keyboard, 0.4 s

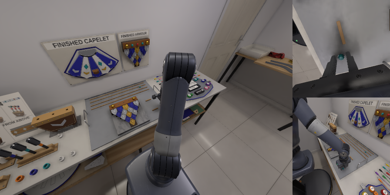R 137 646 515, -1 100 0, -49 0 87, 29. Base. Camera 675, 0 72 70, 100 0 0

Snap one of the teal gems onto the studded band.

> f3 s1 x20
